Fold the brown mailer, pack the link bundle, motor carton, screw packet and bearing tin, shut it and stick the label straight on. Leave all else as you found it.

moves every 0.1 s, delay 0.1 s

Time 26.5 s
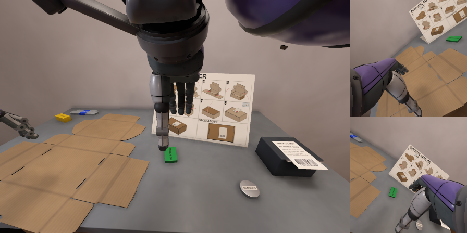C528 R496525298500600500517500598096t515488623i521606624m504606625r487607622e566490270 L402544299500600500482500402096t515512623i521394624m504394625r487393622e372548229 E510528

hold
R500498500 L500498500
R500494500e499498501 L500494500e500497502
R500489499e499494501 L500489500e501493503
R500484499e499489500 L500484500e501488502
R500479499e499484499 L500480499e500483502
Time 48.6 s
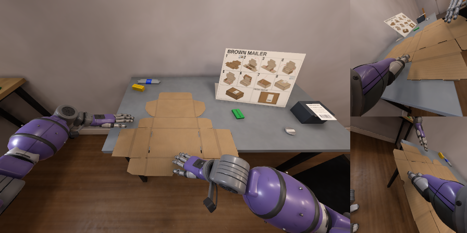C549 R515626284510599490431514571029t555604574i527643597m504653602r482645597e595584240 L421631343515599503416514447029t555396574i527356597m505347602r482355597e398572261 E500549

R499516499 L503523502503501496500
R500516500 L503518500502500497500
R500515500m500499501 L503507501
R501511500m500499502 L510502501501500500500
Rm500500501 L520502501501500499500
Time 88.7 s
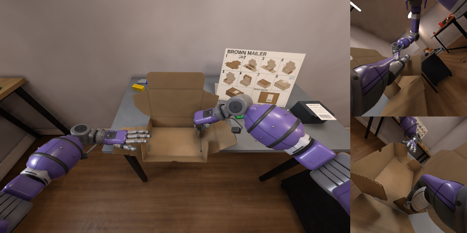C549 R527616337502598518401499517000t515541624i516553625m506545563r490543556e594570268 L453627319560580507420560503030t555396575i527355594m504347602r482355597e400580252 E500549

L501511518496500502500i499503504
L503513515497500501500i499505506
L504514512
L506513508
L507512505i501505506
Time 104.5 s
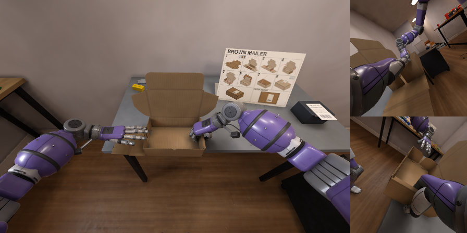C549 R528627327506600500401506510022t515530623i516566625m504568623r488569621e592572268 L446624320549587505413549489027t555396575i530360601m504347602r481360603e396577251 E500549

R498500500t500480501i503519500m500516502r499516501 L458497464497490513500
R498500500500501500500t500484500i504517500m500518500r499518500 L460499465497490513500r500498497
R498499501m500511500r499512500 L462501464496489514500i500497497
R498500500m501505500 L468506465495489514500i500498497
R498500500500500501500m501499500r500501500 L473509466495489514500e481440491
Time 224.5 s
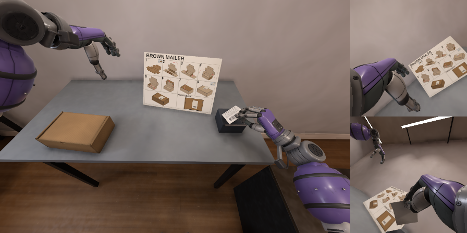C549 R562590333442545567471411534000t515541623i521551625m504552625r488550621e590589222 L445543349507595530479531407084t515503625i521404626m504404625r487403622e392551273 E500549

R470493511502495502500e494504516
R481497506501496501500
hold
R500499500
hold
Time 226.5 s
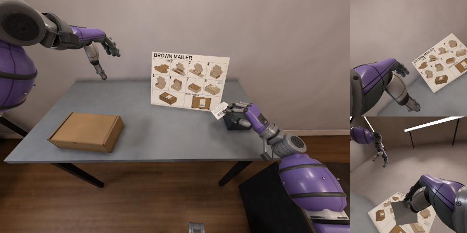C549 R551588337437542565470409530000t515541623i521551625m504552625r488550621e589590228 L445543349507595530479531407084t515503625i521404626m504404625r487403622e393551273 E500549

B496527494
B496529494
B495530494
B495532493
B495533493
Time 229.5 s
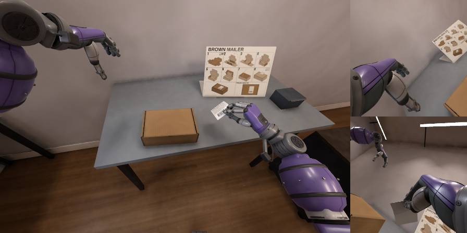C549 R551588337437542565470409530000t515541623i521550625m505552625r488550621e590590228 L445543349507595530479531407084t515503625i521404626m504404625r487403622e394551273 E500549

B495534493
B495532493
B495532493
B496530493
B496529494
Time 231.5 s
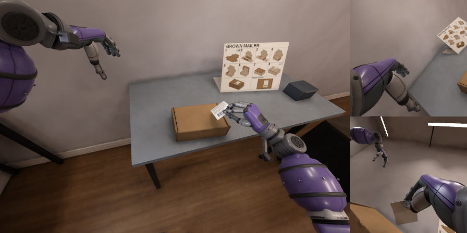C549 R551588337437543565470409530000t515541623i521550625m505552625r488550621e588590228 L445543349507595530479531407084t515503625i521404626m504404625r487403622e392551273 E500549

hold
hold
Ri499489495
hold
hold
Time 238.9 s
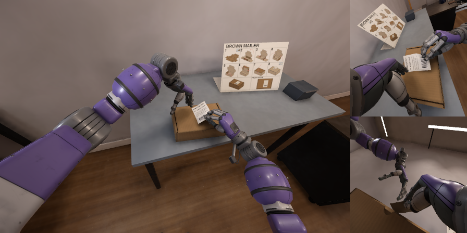C549 R535603342438535570476406526000t515540624i521551625m504553624r488550622e569599233 L508596351489597480425479437096t515512623i521394624m504394625r487393622e441560296 E500549

R501507499 L528511501
L520512501
L513513501
R500500500 L509512501
L506510501
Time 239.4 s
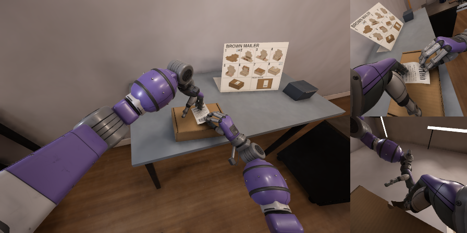C549 R535606342437534570477406525000t515540624i521550625m503553624r488550622e568599233 L519603351489597480426479437096t515512623i521394624m504394625r487393622e452560296 E500549

hold
L501501500
hold
hold
hold
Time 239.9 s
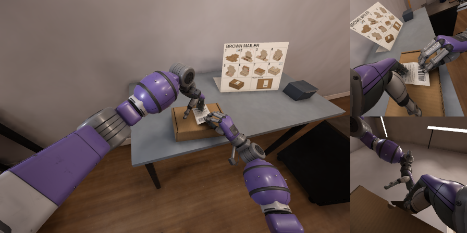C549 R535606342437534570477406525000t515540624i521550625m503553624r488550622e568599233 L520604352490597480425479437096t515512623i521394624m504394625r487393622e454561296 E500549

hold
hold
hold
hold
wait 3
Ri500496498
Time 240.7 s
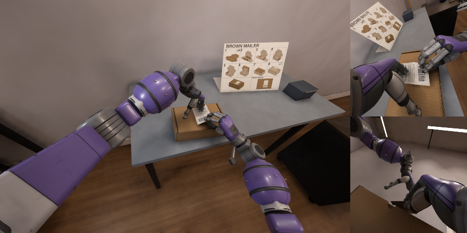C549 R535606342437534570477406525000t515540624i521550625m503553624r488550622e568599233 L520604352490597480425479437096t515512623i521394624m504394625r487393622e454561296 E500549

hold
Rt501504499
hold
hold
hold
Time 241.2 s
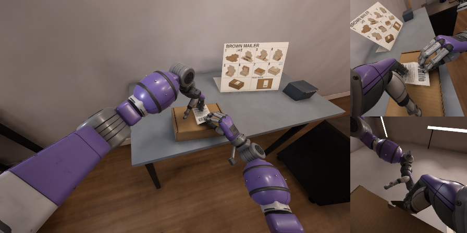C549 R535606342437534570477406525000t515540624i521551625m503553624r488550622e568599233 L520604352490597480425479437096t515512623i521394624m504394625r487393622e454561296 E500549

hold
hold
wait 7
R501500501500499500500
R501500501500498500500
L499502500
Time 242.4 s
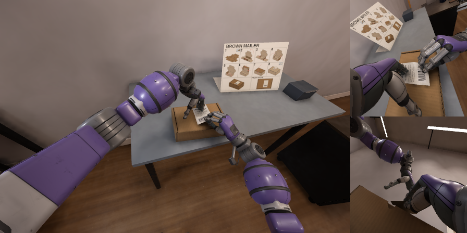C549 R536606342437534570477406525000t515540624i521551625m503553624r488550622e568599234 L520604352490597480425479437096t515512623i521394624m504394625r487393622e454561296 E500549

R500501501 L499504500
L500507500
R500500501 L500509500
R500500501 L500510500
L499512499
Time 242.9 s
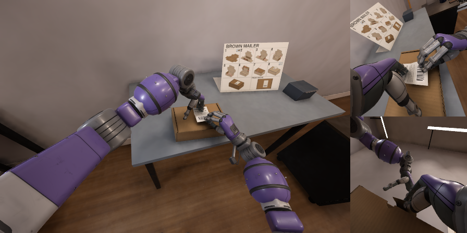C549 R536606343436534569477406525000t515539624i521551625m504552624r488550622e568599235 L521606352490598481425481437096t515512623i521394624m504396625r487393622e454562296 E500549

Lm500497501
Lm500495501
hold
Lm500494501
Lm500493501
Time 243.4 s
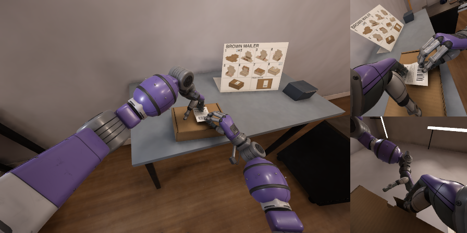C549 R536606343436534569477406525000t515539624i521551625m504552624r488550622e568599235 L521606352492598483425483436096t515512623i521394624m504397625r487393622e453563295 E500549

Lm500492501
hold
Lm500491501
hold
Lm499490500
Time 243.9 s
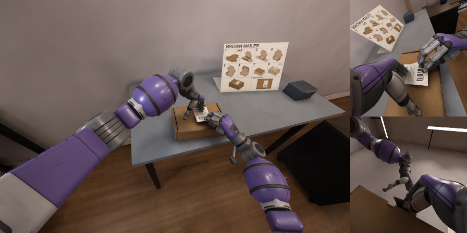C549 R536606343436534569477406525000t515539624i521551625m504552624r488550622e568599235 L521606352492598484425483436096t515512623i521394624m504397626r487393622e453563295 E500549

Lm499489499
hold
Lm500488499
Lm500487498
hold
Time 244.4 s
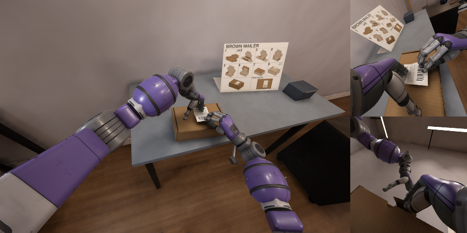C549 R536606343436534569477406525000t515539624i521551625m504552624r488550622e568599235 L521606352492598484425483436096t515512623i521394624m504396626r487393622e453563295 E500549

Lm499486498
hold
Lm499486498
Lm499485498
hold
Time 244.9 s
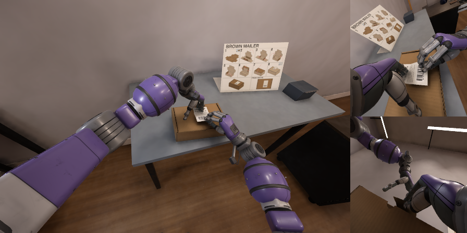C549 R536606343436534569477406525000t515539624i521551625m504552624r488550622e568599235 L521606352492598483425483436096t515512623i521394624m504396626r487393622e453563295 E500549

hold
Lm499484497
hold
hold
Lm499483497
hold
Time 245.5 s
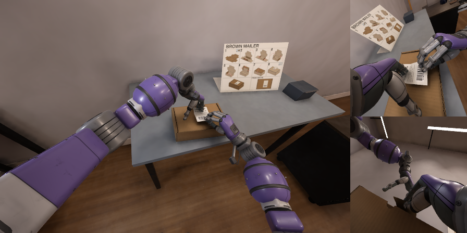C549 R536606343436534569477406525000t515539624i521551625m504552624r488550622e568599235 L521606352492598483425483436096t515512623i521394624m504395625r487393622e453563295 E500549

hold
Lm499483497
L499510500m499482497
L499505500m499482496
Rt503505498 L499499500
L499494500
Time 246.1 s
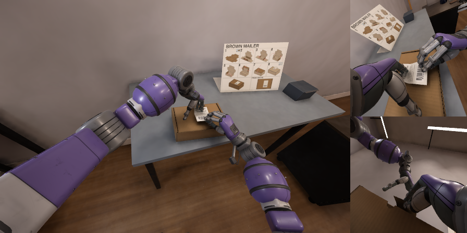C549 R536606343436534569477406525000t516539624i521551625m504552624r488550622e568599235 L520606352491598483425482436096t515512623i521394624m504383623r487393622e453563295 E500549

L497487499m500499500
L493483498m501503502
L490484498m501512503
R500501499500498500500 L493491500m501513503
R501501499500497500500 Lm500510502
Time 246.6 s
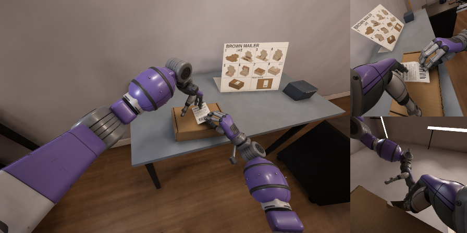C549 R536606343436534569477406525000t516540624i521551625m504553624r488550622e568599235 L517599351490598481425480437096t515512622i521394624m504386624r487393622e451560296 E500549

R502501498500496500500
R501500498500496500500 L501501499m500502500
Rt501503499 L502504500
R500501500 L504508500
L505510500
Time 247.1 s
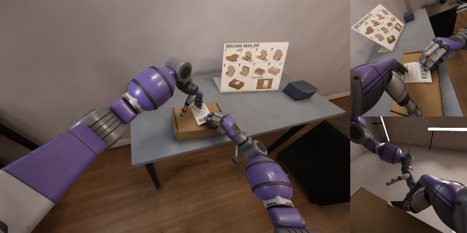C549 R536606342432534565475406523000t516540624i521551625m504553624r488550622e570598236 L518600351489597480425479437096t515512623i521394624m504393625r487393622e451560296 E500549

L506509501
L506509501
L505508501
L503506500
hold
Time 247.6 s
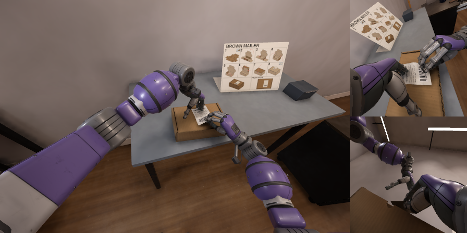C549 R536606342432534565475406523000t516540624i521551625m504552624r488550622e570598236 L520604352489597480425479437096t515512623i521394624m504394625r487393622e454561296 E500549

hold
hold
hold
R500500500
hold
hold
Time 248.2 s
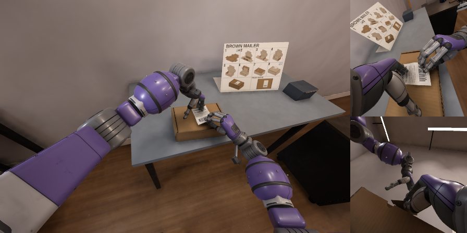C549 R536606342432534565475406523000t516539624i521551625m504552624r488550622e570598236 L521604351490597480425479437096t515512623i521394624m504393625r487393622e454561296 E500549

hold
hold
hold
hold
hold
hold
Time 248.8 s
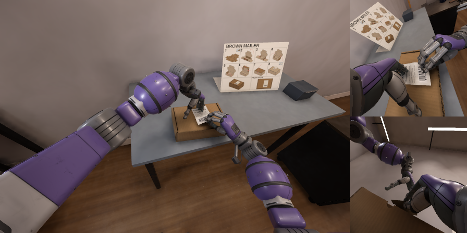C549 R536606342432534565475406523000t516539624i521551625m504552624r488550622e570598236 L521604351490597480425479437096t515512623i521394624m504393625r487393622e454561296 E500549

Lm499501500
Rt500504499
hold
hold
hold
Lm501499500
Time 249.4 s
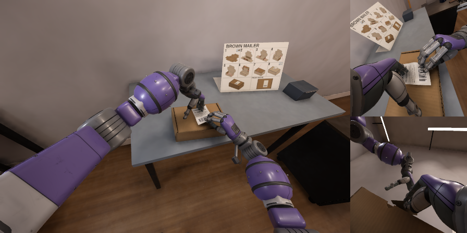C549 R536606342432534565475406523000t516539624i521551625m504552624r488550622e570598236 L520604351490597480425479437096t515512623i521394624m503394625r487393622e454561296 E500549

hold
hold
hold
hold
L500502500
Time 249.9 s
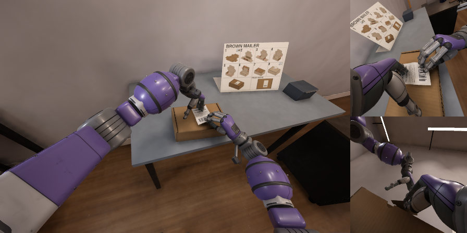C549 R536606342432534565475406523000t516539624i521551625m504552624r488550622e570598236 L520604351490597480425479437096t515512623i521394624m504394625r487393622e454561296 E500549

R500500501 L500504500
L500507500
R499500501 L500508500
L499510500
L499511500
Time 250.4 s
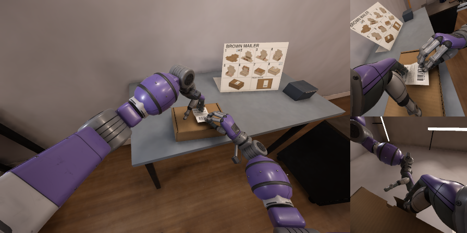C549 R536606342432534565475406523000t516539624i521551625m504552624r488550622e570598237 L521606352490598481425480437096t515512623i521394624m504395625r487393622e454562295 E500549

R500501501 L498511500m499497500
Lm499495501
hold
Lm499493501
hold
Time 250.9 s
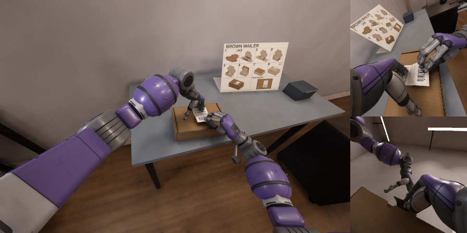C549 R536606342432534565475406523000t516538624i521551625m504552624r488550622e570598237 L521606352492598483425483436096t515512623i521394624m505397625r487393622e454563295 E500549

Lm499492501
R500500502 Lm498491501
R500500503
L498510499m498490500
Lm498489500
hold
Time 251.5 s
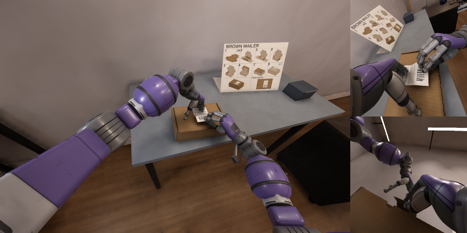C549 R536606343432534565475406523000t516538624i521551625m504552624r488550622e570598238 L521606352492598483425483436096t515512623i521394624m504397626r487393622e453563295 E500549

Lm499488499
hold
Lm499487498
L498511500
Lm499487498
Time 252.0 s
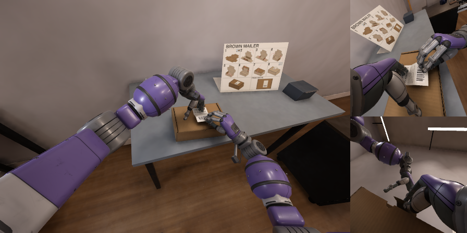C549 R536606343432534565475406523000t516538624i521551625m504552624r488550622e570598238 L521606352492598483425483436096t515512623i521394624m504396626r487393622e453563295 E500549

Lm499487498
Lm499487498
Lm499486498
hold
hold
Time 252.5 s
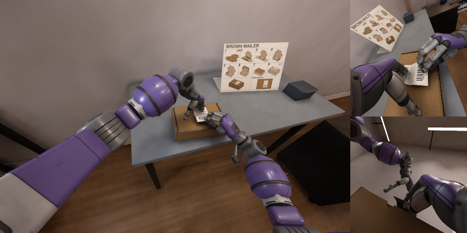C549 R536606343432534565475406523000t516538624i521551625m504552624r488550622e570598238 L521606352492598483425483436096t515512623i521394624m504395625r487393622e453563295 E500549

hold
hold
Lm499486497
Lm499485497
Ri500496499
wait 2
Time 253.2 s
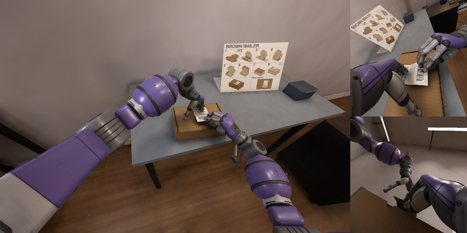C549 R536606343432534565475406523000t516538624i521551625m504552624r488550622e570598238 L521606352492598483425483436096t515512623i521394624m504394625r487393622e453563295 E500549

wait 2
Lm499485498
hold
Ri499497499
R501500501t500502499i500499499
R501498501t500499500i501500500 Lm499485497
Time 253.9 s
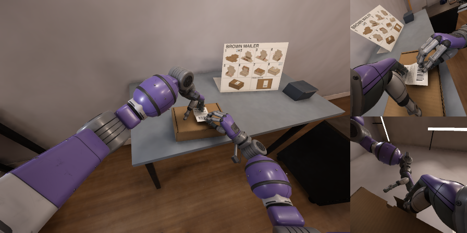C549 R536606343432534565475406523000t516538624i521551626m504552624r488550622e570598238 L521606352492598483425483436096t515512623i521394624m504394625r487393622e453563295 E500549

R501497501t500499500i500501500m500501500r500501500 Lm499485497
R501497501t500499500i500502500m500502500r500502500
R501498500t500498500i500503500m500503500r500503500
R501499498t501497500i500504500m500505500r500505500
R502499496t501495499i500509500m500507500r500509500
